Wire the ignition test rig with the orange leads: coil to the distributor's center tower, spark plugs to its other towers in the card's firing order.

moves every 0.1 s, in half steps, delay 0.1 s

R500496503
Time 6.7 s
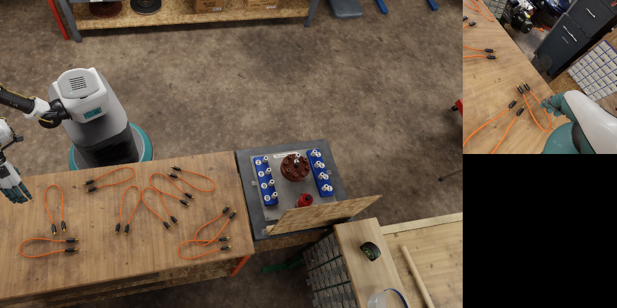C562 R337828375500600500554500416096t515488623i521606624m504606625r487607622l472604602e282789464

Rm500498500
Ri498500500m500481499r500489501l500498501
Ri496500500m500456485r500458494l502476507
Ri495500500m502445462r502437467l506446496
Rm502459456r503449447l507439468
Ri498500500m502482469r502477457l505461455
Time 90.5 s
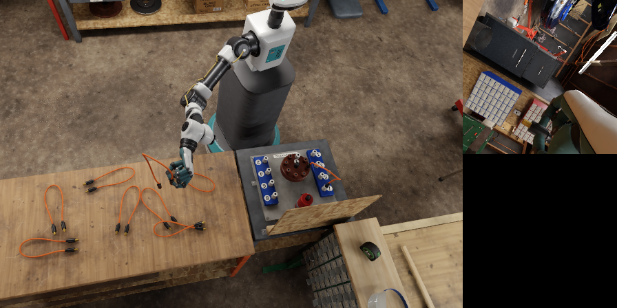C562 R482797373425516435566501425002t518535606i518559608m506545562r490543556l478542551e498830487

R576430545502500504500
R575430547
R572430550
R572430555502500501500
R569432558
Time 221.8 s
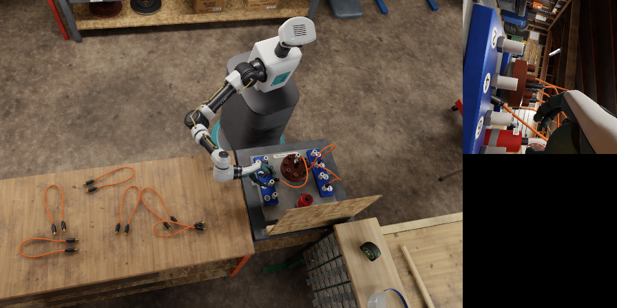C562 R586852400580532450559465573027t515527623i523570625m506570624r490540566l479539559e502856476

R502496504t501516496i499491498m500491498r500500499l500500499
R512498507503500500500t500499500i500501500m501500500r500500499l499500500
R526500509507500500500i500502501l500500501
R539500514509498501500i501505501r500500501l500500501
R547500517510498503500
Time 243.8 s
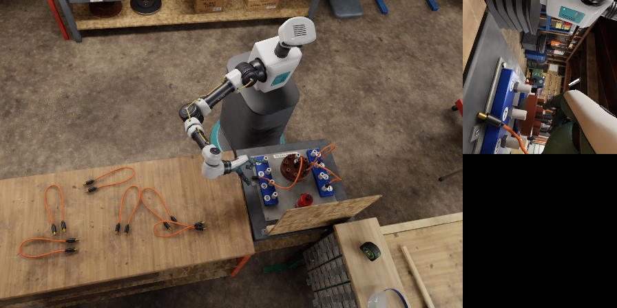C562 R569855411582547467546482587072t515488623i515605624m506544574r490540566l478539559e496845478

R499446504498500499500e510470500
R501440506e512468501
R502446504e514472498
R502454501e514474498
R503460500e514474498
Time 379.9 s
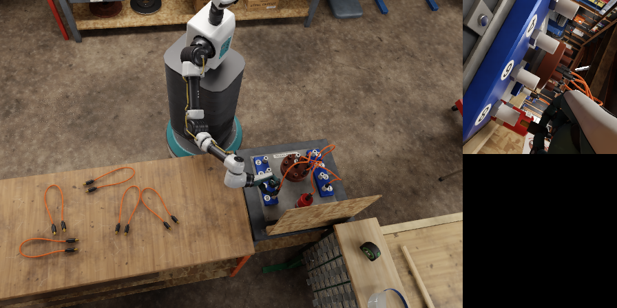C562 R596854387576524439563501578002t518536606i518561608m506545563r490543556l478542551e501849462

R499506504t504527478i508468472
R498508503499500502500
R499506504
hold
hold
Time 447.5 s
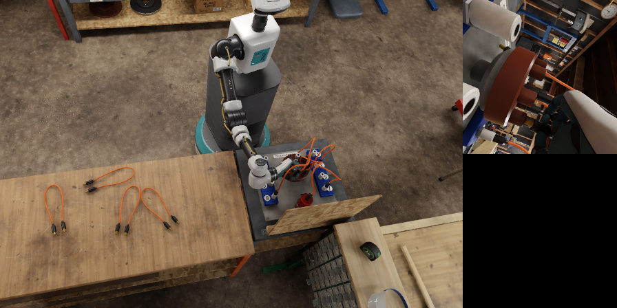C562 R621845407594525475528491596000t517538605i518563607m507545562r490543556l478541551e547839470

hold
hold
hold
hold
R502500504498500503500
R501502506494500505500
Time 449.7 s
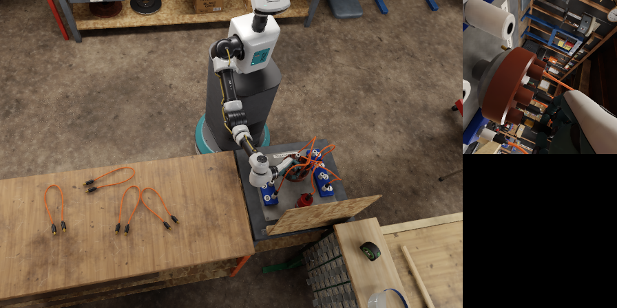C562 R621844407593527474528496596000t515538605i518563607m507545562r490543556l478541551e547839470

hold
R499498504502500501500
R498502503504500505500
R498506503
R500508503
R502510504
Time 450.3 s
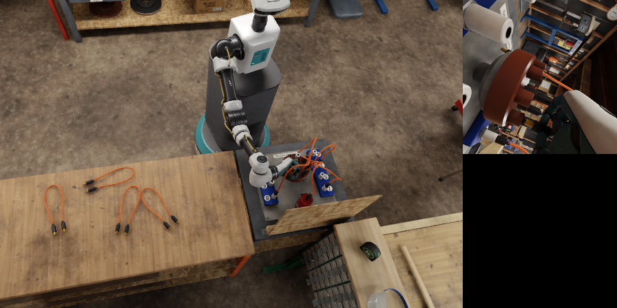C562 R621845407592529475528495596000t515538605i518563607m507545562r490543556l478541551e547839470

R502506504
R499504504502500501500
hold
hold
R500508503500500503500
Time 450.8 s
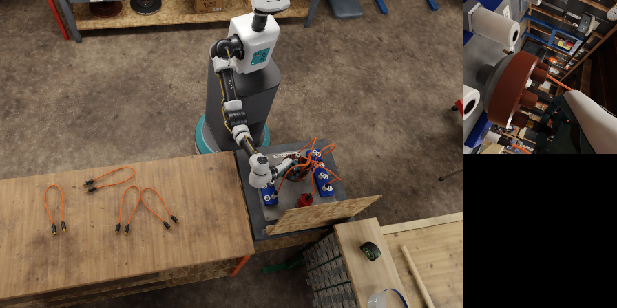C562 R621847407592529475528495596000t515538605i518563607m507545562r490543556l478541551e547839470

R502516501502500507500
R502518501
R500518500
hold
hold
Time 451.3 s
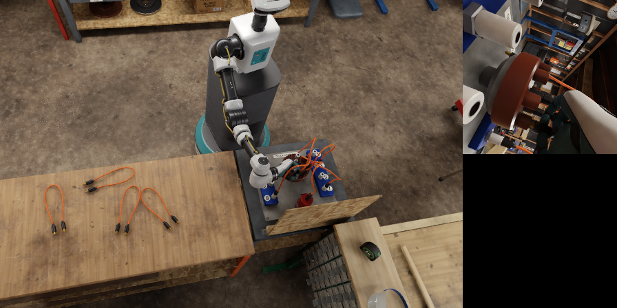C562 R621848407591532475528495596000t514539604i518563607m507545562r490543556l478541551e548837469

R500520500
R500526500503502502500
R498532499
R498534499502500504500
R500532497502500504500
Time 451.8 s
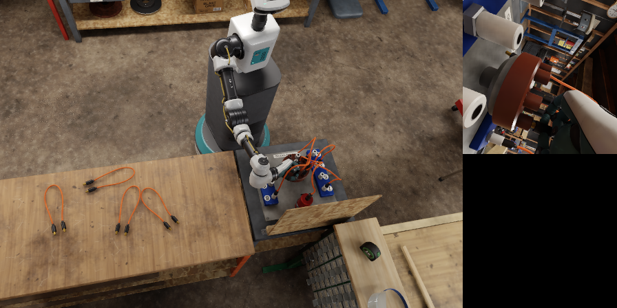C562 R621849407591532475528494596000t512540604i518564607m507545562r490543556l478541551e549837469

hold
R500530497
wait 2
R500534497
R498540496
R498542496502500504500
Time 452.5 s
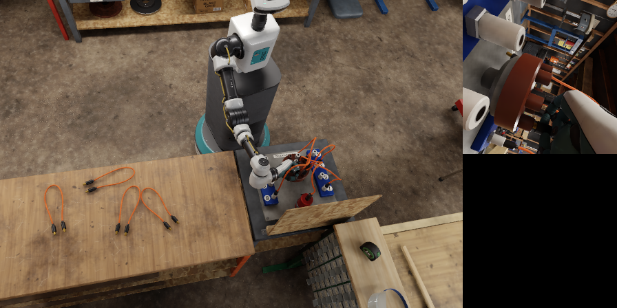C562 R621850407591533475528494596000t510540603i518564607m507545562r490543556l478541551e549836469

R498540496
R498534496t512522484
R498534496
hold
hold
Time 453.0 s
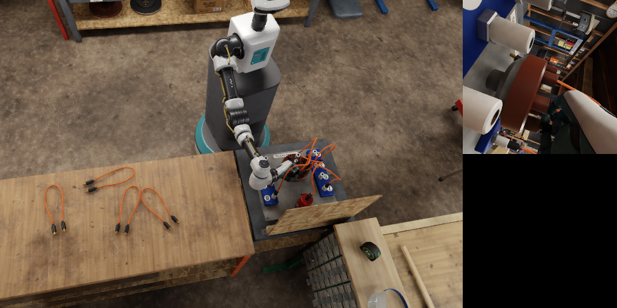C562 R621852407591533476528493596000t510541602i518564608m507545562r490543556l478541551e549835469

R498524499
R498518499
R500512500
R499510502502500501500
R499510502
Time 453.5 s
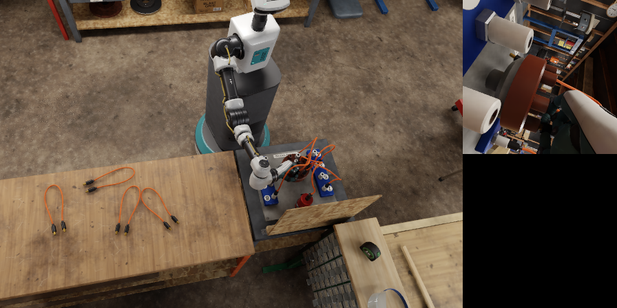C562 R621852407591534476528493596000t511541602i518564608m507545562r490543556l478541551e549836469

R499510502
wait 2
R500504503t505512493i504479490
R500498503t499500500i500499500
R500496503500500500500t500498500i500502500
Rt500497502i500504500
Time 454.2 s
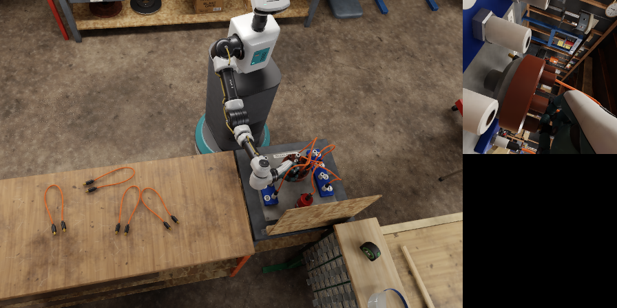C562 R621852407591534476528492596000t511539602i518564608m507545562r490543556l478541551e549837469

R502494504497500498500t501496500i500503499
R501488506495500496500t500497500
R501482508493500492500
R501478508493500490500i499502500
R501480508493500490500
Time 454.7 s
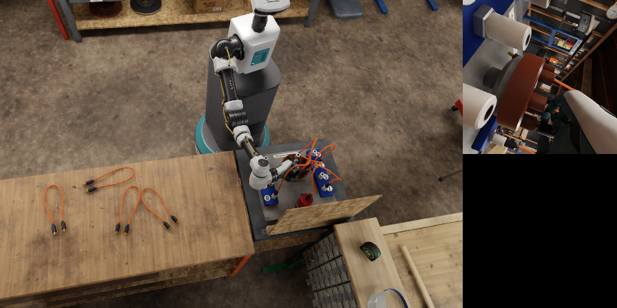C562 R621850407592531475528494596006t511535603i518568608m507545562r490543556l478541551e548838470

R502478507491502491500
R504478508491502491500i499502501
R504480508493500490500i499503501
R504482508494500491500
R505486506495502494500
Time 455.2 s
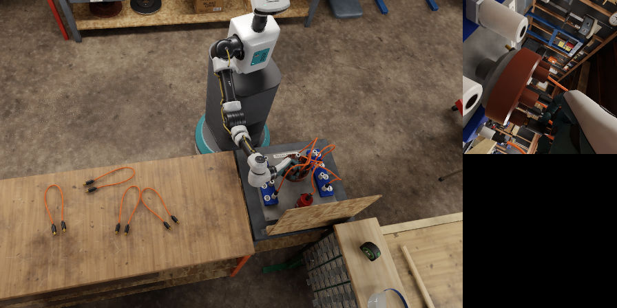C562 R621845407594521473528498596007t511535603i517568608m507545562r490543556l478541551e546842471

R504492505
Ri500501500
hold
hold
Rt506500504i500495500m500499512r500497510l501498508
R500498503i501495500
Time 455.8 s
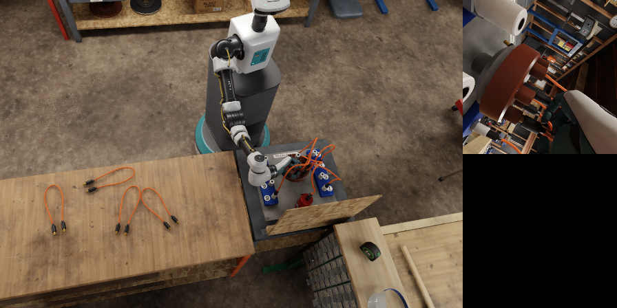C562 R621843408594517472528500596008t511535603i517570608m507545563r490543556l478541551e546843471

Ri501494500
Ri501494500
Ri501495500l500500501
Rt500498500i500494500
Rt501500498i501496498
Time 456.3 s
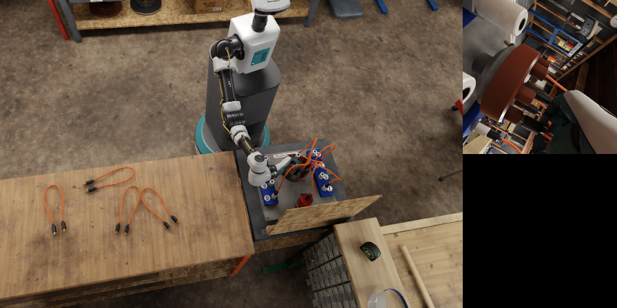C562 R621843408594517472528500596003t517535607i518562608m507544574r490540566l479539559e546843471

R500500503t502511493i503488492m500500497r500500498l500500498
R500506500t503522486i505480485r500500497
R498514499500500503500t503521487i504480486m500500497l501500497
R498520496502500504500t504523484i504477484m500500497r500500497
R498524496t505525482i506476482m500500497r500500497l501501498
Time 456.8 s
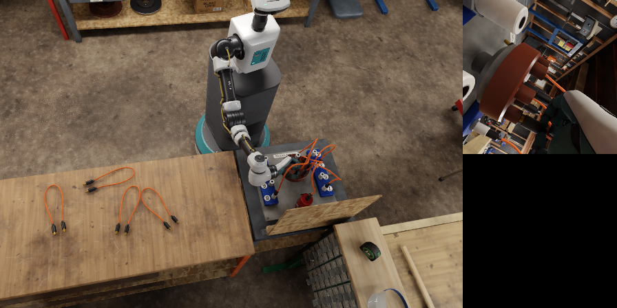C562 R622844408594518472528500596000t517539603i519557605m507544571r490540563l479539557e546841471

Rt505526481i506474481m500500497l501500498
Ri506474480m500500497r500500497l500500498
Rt505522484i506475478m500500497l500500498
Rt506524481i506475479m500500497r500501497l500500498
Rt507524480m500500497l500501498
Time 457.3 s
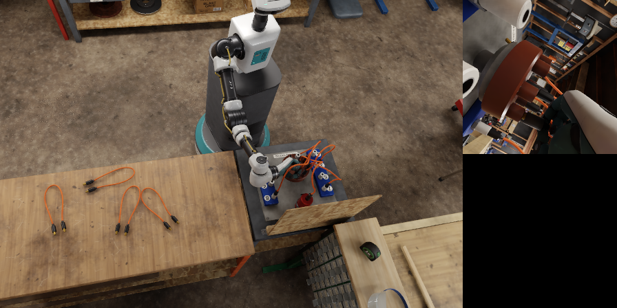C562 R623844407594518472528500596000t517545602i519551605m507544566r490540559l479540554e547840470

Rt507524479i507474477l500501498
Rt508525478i507473476m500501498r499501499
R489526502502500504500r499501499l500501499
R486536499
R483544500504500505500i508472474r500501499
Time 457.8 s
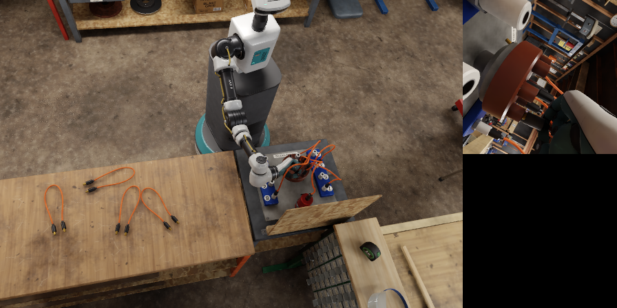C562 R623844407594518472528499596000t515547604i519553607m507545563r490541557l478541551e547840470

R483548500504500505500t509525476i508471472r500502499
R480550497504502505500
R480554497504500505500t512525477
R478556493505500506500t514524478i508474472
R480556490i507475472
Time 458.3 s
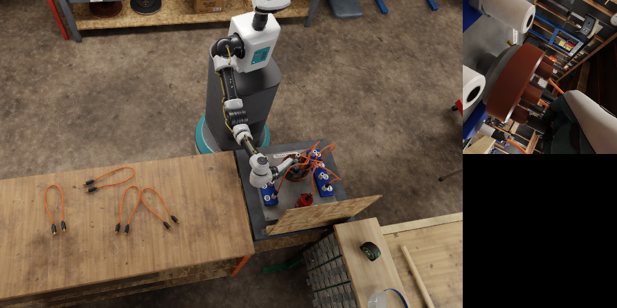C562 R623846407594520472528499596000t510552602i520547607m507546560r490543556l478541551e548838470

hold
R476550492i507476471
R472538494500502500500
R476518500500500497500
R480500503496500495500
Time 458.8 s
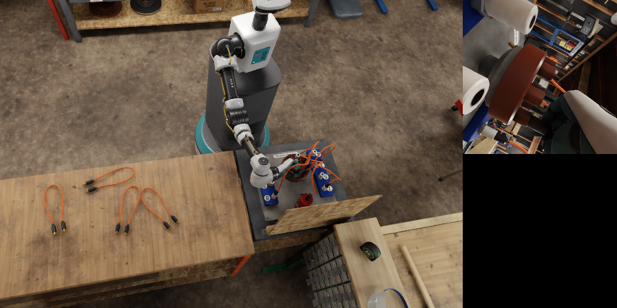C562 R624847407594522472529499596000t511554603i520545607m507546560r490543556l478541551e548838470

R482484507495498494500
R483476510495498494500
R483476510i507477472
Ri507478473
R482482507498500499500
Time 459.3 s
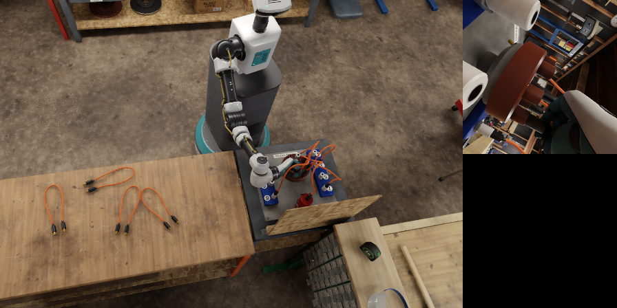C562 R624845407594518472528500596000t511555603i520543606m507545562r490543556l478541551e547843472

hold
Ri506481477
Rt512520479i505481478
R489496505t511516483i504485483m500499501r500499501
R499498504t507500495i501500495m500499505r500498504l501499503
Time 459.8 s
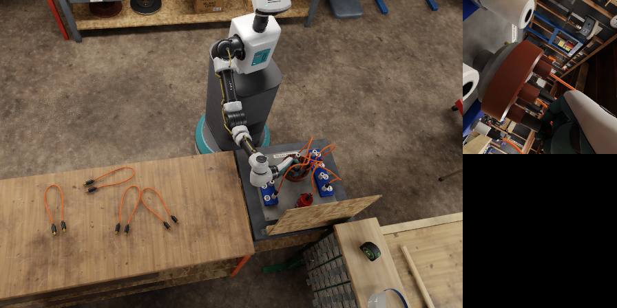C562 R623844407595517472528500596000t512555603i521541604m507545562r490543556l478541551e546842472

R502500504t505482504i498519503m499498510r500498508l501498507
Rt504475505i497525505m499500508r500498508
Rt505472506i497522505m499500509l500499504
Rt507470506i496521505m500501509r500500502l500500502
R502502507t506484501i497516502m500500506r500500502l500500502
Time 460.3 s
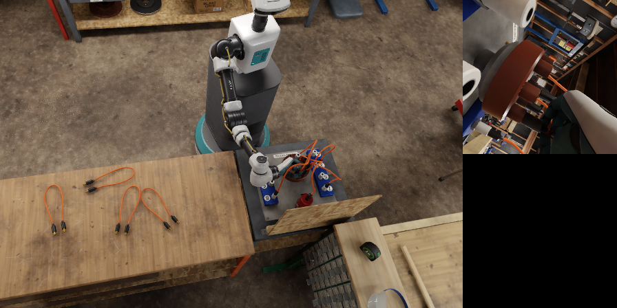C562 R623844407594517472528500596000t513536606i519556606m506544571r490540565l479539558e547841471

R504504508t502500499i498510501m500501504r500500501
R501508508t500506498
R497514510t499506499
R495518511
R496518512m500500499
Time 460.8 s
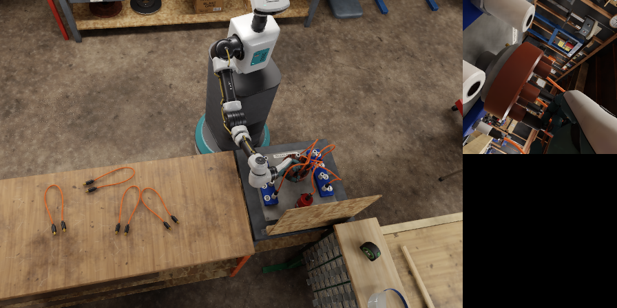C562 R622844407595517473528499596015t518526606i517568608m506544577r490540566l479539560e546841471

R501506508i499504501m500500498
Ri499503501
Ri500502501m500499498
hold
Ri500501501
Rt500504500i500497500
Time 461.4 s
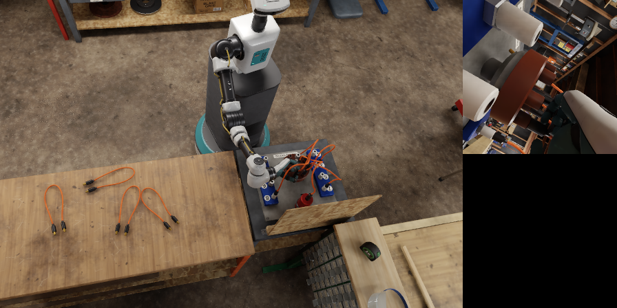C562 R621847407595518473528500596013t518527606i517568608m506543575r490540566l479539560e545843471

R507500508i501495500
Ri501495500
Rt500502500i501495500
Ri501495500
Rt500501500i500499500
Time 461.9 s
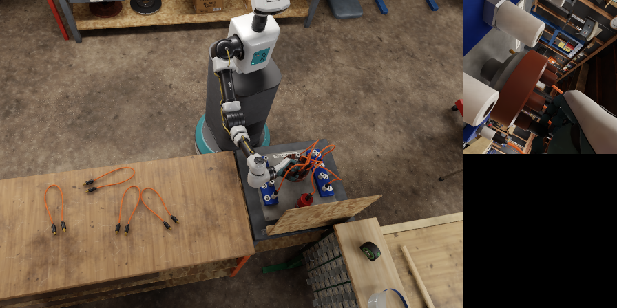C562 R621847408595518473528500596006t518531606i518562608m506543574r490540566l479539560e546843472

Rt500498499i500499499
R503498502t501512493i502487492m500500498r500500498l500500498
Rt503524486i505477484m500500497r500500497
Rt504530480i507473478m500500497r500500497l501500497
Rt504528481m500500497r500500497
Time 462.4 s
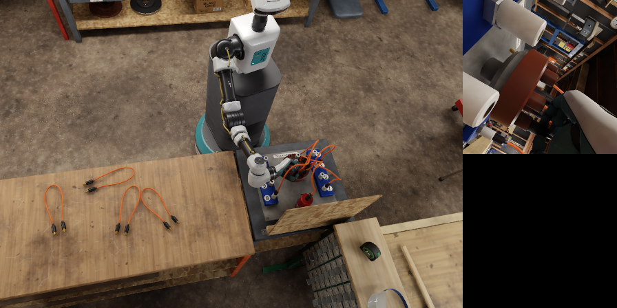C562 R622848408595517472528500596002t518534605i518559606m506543572r490540564l478539558e546843472

Rt504529481i507472479m500500497r500500497l501501498
Rt504527482i507472478m500500497r500500497l500500498
Rm500500497r500500497l500500498
R504498505
R504496505i507471477m500500497r500501497l500501498
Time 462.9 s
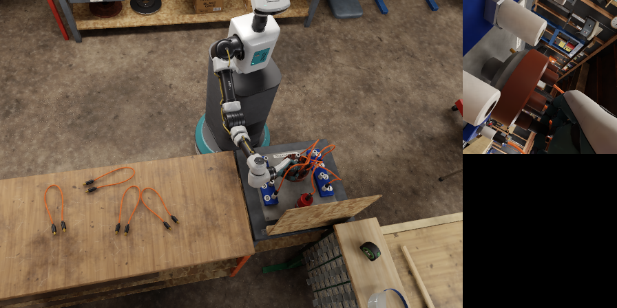C562 R622848408594517472528500596000t517536604i518560607m506543567r490540560l479540555e546843472

R505490506498500499500
R504486508
R504486508m500501498r500501498l500501498
hold
hold
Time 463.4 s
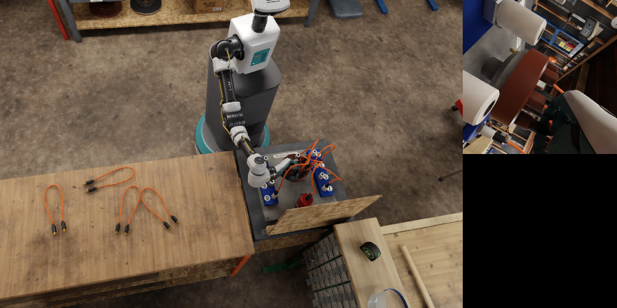C562 R622847408594517472528500596001t518536605i518560607m506544564r490541557l478541552e546844472

R504492505t503520488i505477485
R504496505t500506497i501492497
R504498505t500499500i500501500m500500501r500500501l500500501
R502496507t500498500i500503500
R496494509t500496500i500505500
R486490512t499491500i499509500m500499505r500499502l501498503
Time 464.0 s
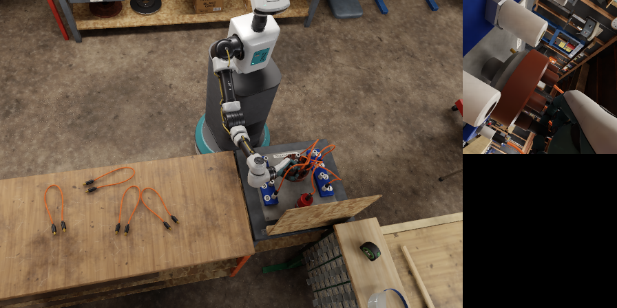C562 R621848408595517472528501596004t518534606i518561608m506544564r490542557l478541552e546844472

R471486516t500491501i499510500m500499507r500499506l500499503
R460482518t500494501i499509500m500499507l501497504
R455478517t500499501i499503500m500500505l501498503
R461478513t500501500i500498500r500500502l501499503
R476486510m500501502r500500502
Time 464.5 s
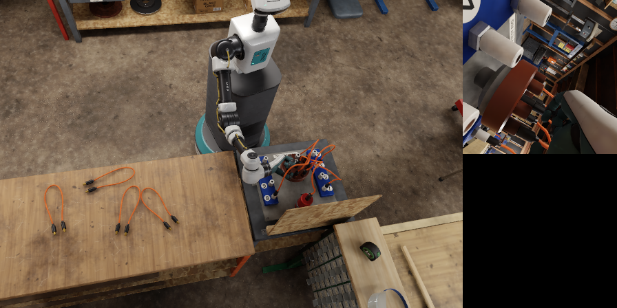C562 R614845411595517472528501596018t517524607i517572607m506543572r491540563l479538556e539849474

R494492505
Rr499500502l500500501
Rl500500501
hold
Rr500500501
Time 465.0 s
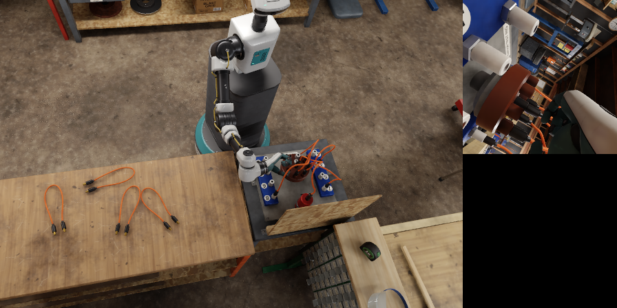C562 R611843412595517472528500596016t517525606i517569607m506544574r490540566l479539559e536850474

hold
R499496502
hold
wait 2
R482488507500502500500
R462480515
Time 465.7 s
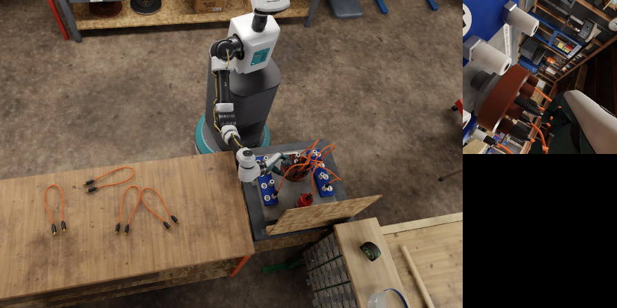C562 R610843412594517472529500596016t517525606i517569607m506544574r490540566l479539559e534850474

R439470522500502497500
R426460527
R420458528500500500500
R421458527
R436466523
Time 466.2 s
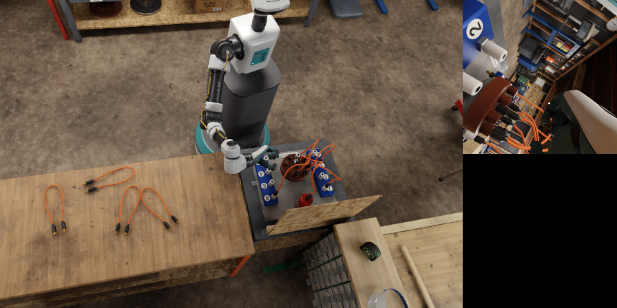C562 R593835417594516471530500595016t517525606i517569607m506544574r490540566l479539559e519852476

R453472517500498500500
R475484511
hold
hold
R503496502499500502500
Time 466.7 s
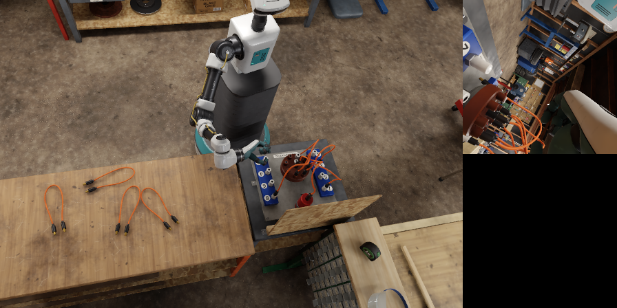C562 R584831420594517471529500596016t517525606i517569607m506544574r490540566l479539559e508850477

hold
hold
B498500503
B492499513
B484498528
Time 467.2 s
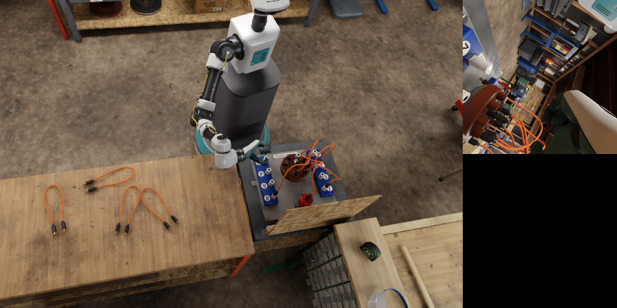C562 R586831420595517473528501596016t517525606i517569607m506544574r490540566l479539559e508850477

B476497542
B469496554
B463495564
B460494570
B459493573
